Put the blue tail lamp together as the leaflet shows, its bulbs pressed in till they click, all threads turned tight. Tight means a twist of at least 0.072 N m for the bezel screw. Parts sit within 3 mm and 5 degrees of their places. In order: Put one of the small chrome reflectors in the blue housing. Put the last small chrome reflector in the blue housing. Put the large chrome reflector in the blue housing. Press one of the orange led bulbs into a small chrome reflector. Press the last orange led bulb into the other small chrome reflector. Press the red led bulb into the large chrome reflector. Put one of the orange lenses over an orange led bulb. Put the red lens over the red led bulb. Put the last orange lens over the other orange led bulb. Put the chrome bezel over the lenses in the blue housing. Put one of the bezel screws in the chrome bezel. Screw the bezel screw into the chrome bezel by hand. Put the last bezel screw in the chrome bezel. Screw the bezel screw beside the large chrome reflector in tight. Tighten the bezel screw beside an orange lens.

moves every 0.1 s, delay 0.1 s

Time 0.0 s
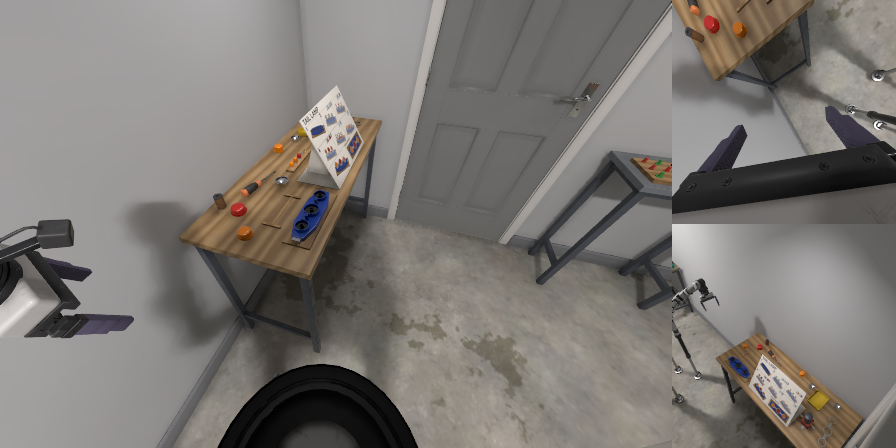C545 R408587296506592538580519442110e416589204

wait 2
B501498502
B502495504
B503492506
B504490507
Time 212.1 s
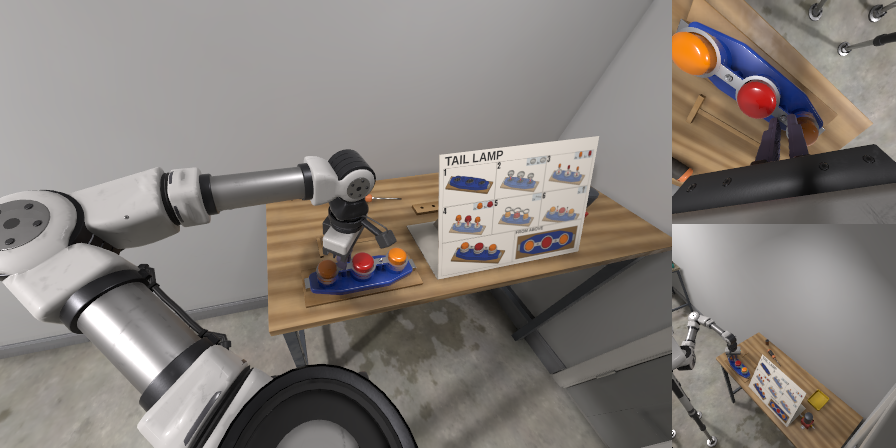C545 R504613331499600500465500406012e423549292

R500500500500444500500e499505502
R500500500501444500500e499499499
R500500500501445500500e499502500
R500500500501445500500e498501499
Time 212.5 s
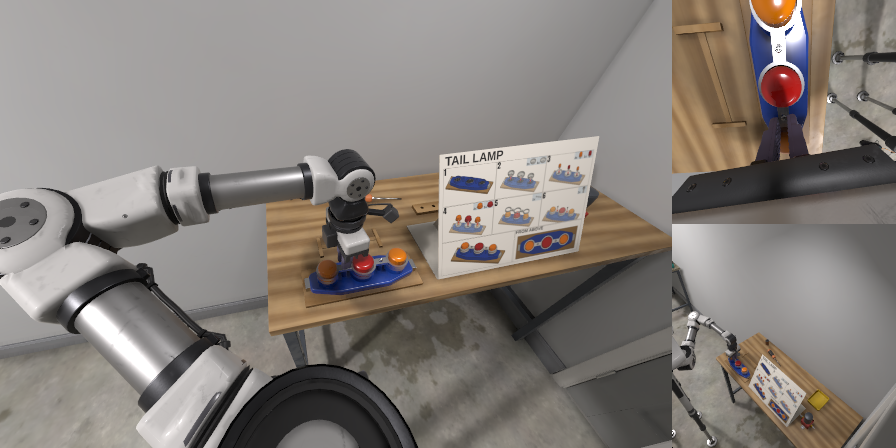C545 R504613331500600500545500411012e423548292

R500500500501444500500e499504501
R500500500500444500500
R500500500500445499500e500502500
R500500500501445500500e500500500
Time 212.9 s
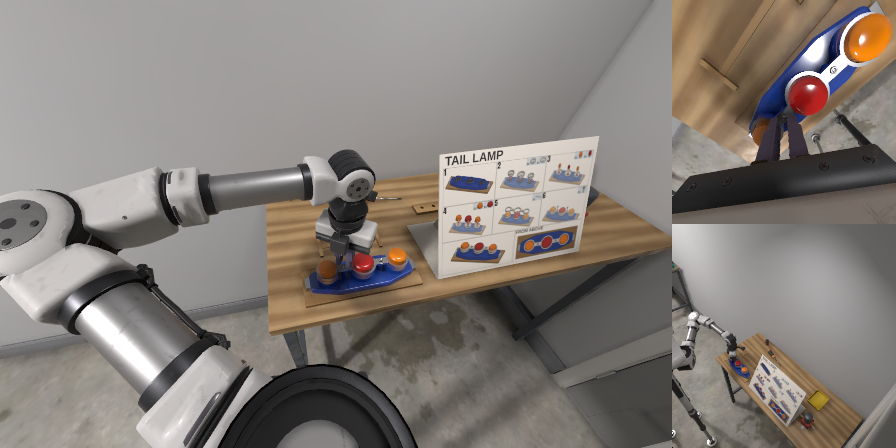C545 R504613331500600500596500471012e423548292

R500500500501445500500e500501500
R500500500501444500500e501499500
R500500500500444500500e501497499
R500500500500446500500e500501501
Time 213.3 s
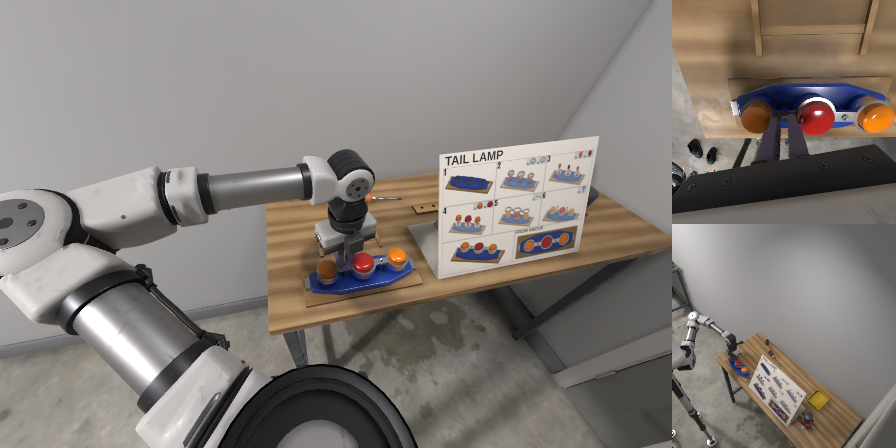C545 R504613331500600500586500550012e422549292

R500501500500456500500
R500503500501466500500e501496499
R500505500500471501500
R500507500500472500500
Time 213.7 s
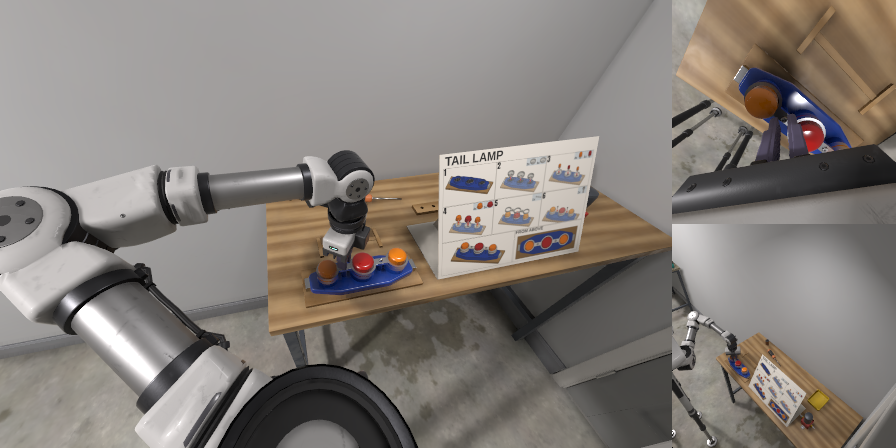C545 R504613331500600500537500593012e423548291

R500507500500472500500
R499504500501473500488
R499502500500483500500
hold
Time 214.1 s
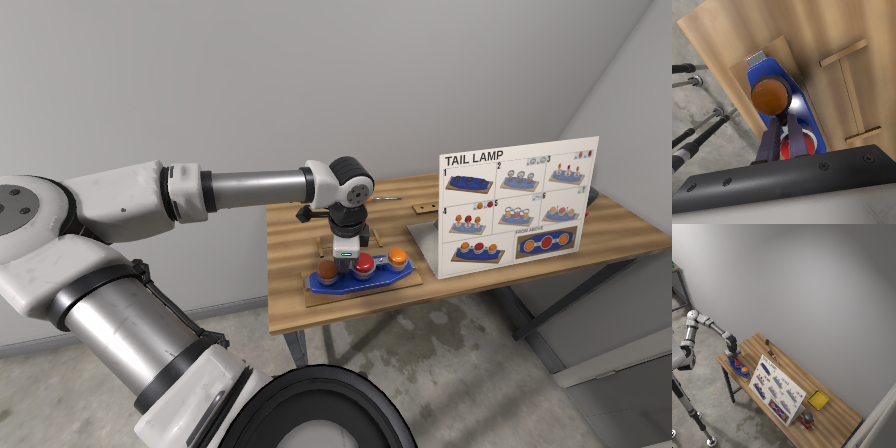C545 R504616331500600500497500600012e424544291

R500500500
hold
hold
R500500500500504500500
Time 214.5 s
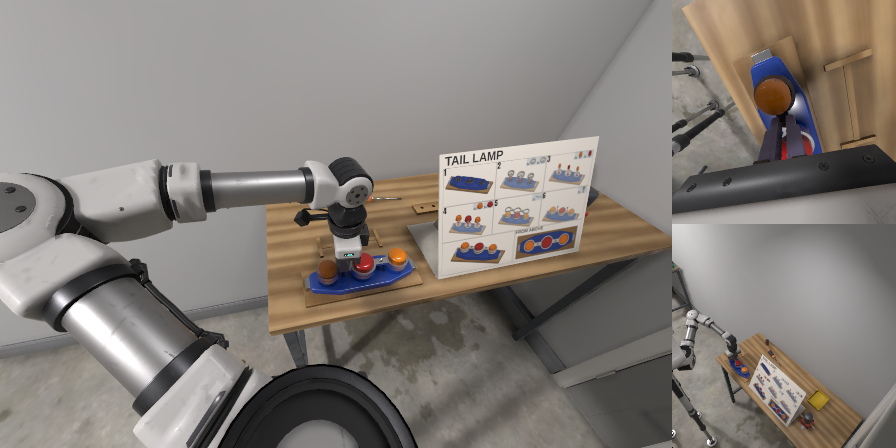C545 R503616331500600500492500600008e424543290

R500500500500523500500
R501500500500544500500e494519505
R501500500500554500500
R501500500499556500500
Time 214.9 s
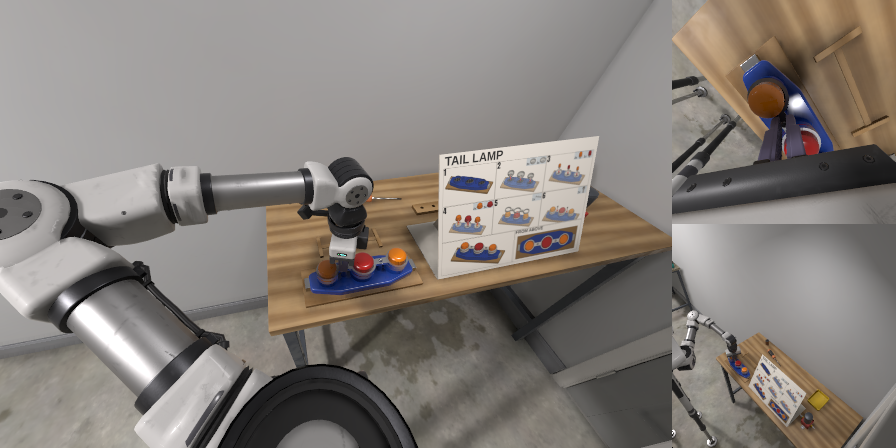C545 R503616331500600500524500597008e423547291

R501500499499557500500
R501500499499557500500e495522505
R500500499499557500500
R500500499499557500500
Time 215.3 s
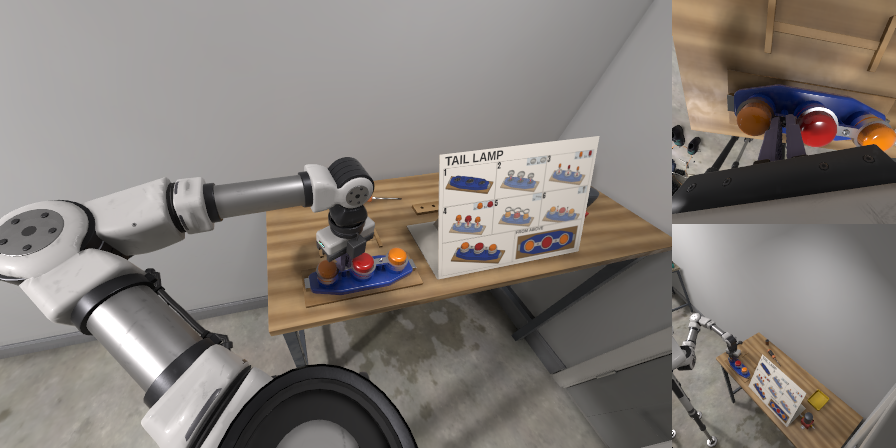C545 R503616331499600501588500547008e421555294

R500500499499556500500
R500500499499556500500e499520505
R500500499499557500500
R499500499499557500500
